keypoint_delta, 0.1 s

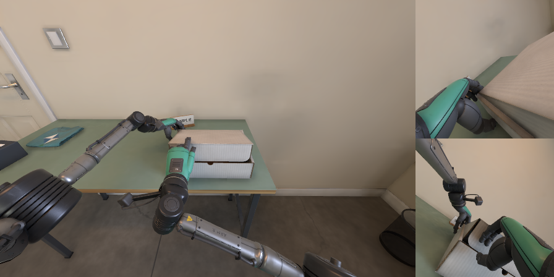R -91 336 380, 2 64 77, 0 -77 64, 20, tips 13 22 124, 21 57 126, 4 56 125, -13 111 120, -27 69 109. L -139 389 595, 34 92 19, -45 33 -83, 55, tips 15 -12 125, 21 -83 125, 4 -81 126, -13 -82 121, -28 -84 109. Base. Head 0 22. Camera 442, 0 56 83, 100 0 0

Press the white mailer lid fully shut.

R501508504500504495500498502t500500500i500500500m500504502r500500500l500500500 L501501499503498504499501496t500500500i501507499m500500500r500500500l500500500 B500500500 E499501
